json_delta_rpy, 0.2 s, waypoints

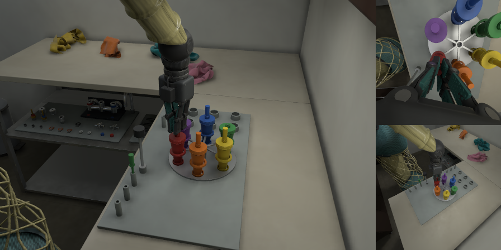R 689 -315 148, 0 0 -100, 53 -85 0, 6. Camera 392 -1030 627, 36 77 -53, 91 -42 0

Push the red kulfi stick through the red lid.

{"arm": {"position": {"x": 0.2, "y": -0.4, "z": -2.3}, "rotation": {"roll": 0.0, "pitch": 0.1, "yaw": 0.0}, "grip": 0.24}}
